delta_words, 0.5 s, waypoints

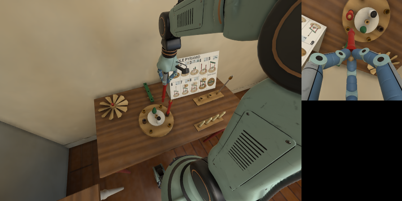R 75 399 404, 2 100 0, -97 2 -25, 4, tips 0 -11 146, 8 4 146, -9 5 146. Base. Camera 725, 0 82 58, 100 0 0

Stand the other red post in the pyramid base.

R left 97 down 29 near 65 ccw 3 close 4t500513493i485491489m516490489 B500500500
